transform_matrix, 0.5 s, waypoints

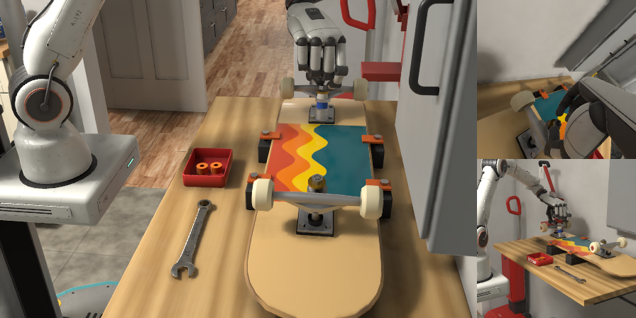R 647 192 129, 3 -18 -98, 49 -85 17, 12, tips 24 43 155, 25 91 157, 9 62 104, -14 57 92, -31 57 81. Base. Camera 647 -903 573, -16 85 -50, 99 16 -4
matrix: 0.871 0.490 0.028 0.647 0.487 -0.854 -0.182 0.192 -0.065 0.173 -0.983 0.129; gripper: 0.012; thumb: 0.024 0.043 0.155; index: 0.025 0.091 0.157; middle: 0.009 0.062 0.104; ring: -0.014 0.057 0.092; little: -0.031 0.057 0.081
base: 0.000 0.000 0.000

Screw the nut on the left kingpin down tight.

matrix: 0.871 0.490 0.028 0.644 0.487 -0.854 -0.182 0.203 -0.065 0.173 -0.983 0.184; gripper: 0.013; thumb: 0.024 0.042 0.155; middle: 0.009 0.062 0.105; ring: -0.014 0.057 0.094; little: -0.030 0.056 0.084
